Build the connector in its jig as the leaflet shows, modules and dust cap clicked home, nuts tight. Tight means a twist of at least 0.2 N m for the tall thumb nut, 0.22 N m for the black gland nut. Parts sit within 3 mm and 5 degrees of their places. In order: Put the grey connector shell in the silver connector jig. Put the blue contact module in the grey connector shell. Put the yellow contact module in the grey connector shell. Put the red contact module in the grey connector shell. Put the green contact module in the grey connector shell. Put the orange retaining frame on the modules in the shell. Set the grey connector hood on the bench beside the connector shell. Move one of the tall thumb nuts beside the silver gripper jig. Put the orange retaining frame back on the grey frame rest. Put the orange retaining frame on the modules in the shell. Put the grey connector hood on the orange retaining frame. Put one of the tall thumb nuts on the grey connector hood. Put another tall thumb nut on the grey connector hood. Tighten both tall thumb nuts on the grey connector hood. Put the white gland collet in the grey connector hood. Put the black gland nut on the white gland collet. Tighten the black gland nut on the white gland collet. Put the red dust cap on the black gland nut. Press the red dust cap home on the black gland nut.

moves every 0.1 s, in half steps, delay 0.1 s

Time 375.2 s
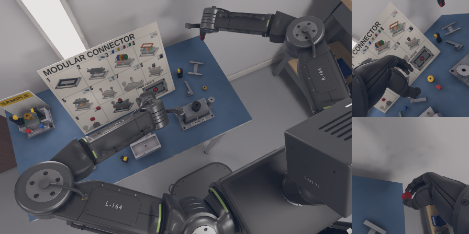C569 R534686415500600495513505599016t512526605i520554606m505555605r492534550l482533545e595620357 L481681326501600500534500406045t513489604i520432605m505432605r492466555l482467550e441612250

R489474393487462500500e544460495 L461512491
R487490384487462500500 L477510494
R487498380487464500500i498491497r499501499l500501499
R489500381486464498500
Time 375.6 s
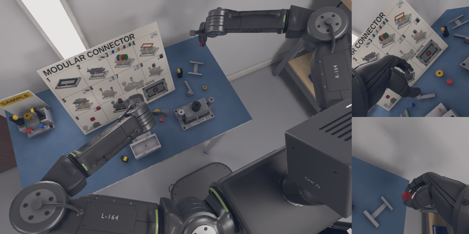C569 R532680399501599489491511599016t512526605i520554606m505554605r492535548l482534543e603612356 L473682325500600500535500406045t513489604i520432605m505432605r492466555l482467550e439616243

R489502381486464498500
R487500380487462496500e508486496
R485500379487462496500
R485500379487462496500
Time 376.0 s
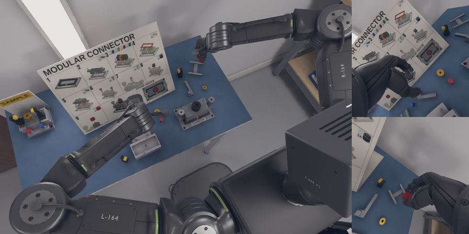C569 R529680379505599484471517594016t512526605i520554605m505554605r491535547l482535542e607610356 L473683325500600500535500406045t513489604i520432605m505432605r492466555l482467550e438617243

R485500379487464496500
R487500380489464494500
R487500380489464494500e472490495
R487502386491468495500e468492496
